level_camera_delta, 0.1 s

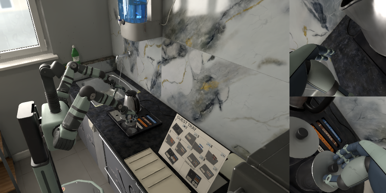R -127 991 1352, 1 100 0, 84 -1 54, 36, tips 12 15 104, 18 64 105, 3 63 105, -11 61 102. L -246 988 1736, 0 100 0, -79 0 -61, 81, tips 12 19 99, 17 -97 101, 3 -98 100, -11 -99 97. Base. Camera 1928, -1 50 86, 100 3 0

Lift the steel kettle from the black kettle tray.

R500500500500500500504t500498500i500502500m500502500r500504500 L500500500500500500499t500500500i500497497m500500500r500500500 B500500500
